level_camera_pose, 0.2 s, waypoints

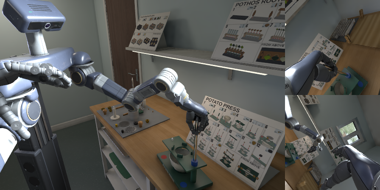R -196 135 310, 70 71 11, 49 -58 66, 96, tips 15 -12 123, 21 106 124, 4 106 125, -13 107 122, -28 104 102. L 185 394 591, -1 100 0, -100 -1 0, 0, tips 16 -41 124, 23 -48 124, 5 -60 125, -10 -40 59, -21 -39 54. Base. Camera 675, -2 37 93, 100 6 0
R451534327570571511549442566096t500500500i500500500m500500500r500500500l500500500 L546598398499600500400499500000t500500500i500500500m500500500r500500500l500500500 B500500500

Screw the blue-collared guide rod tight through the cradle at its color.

R451534328570571510549443566096 L546599399500600501442499582000t500484493i498505497m501507496r500499498l500499497
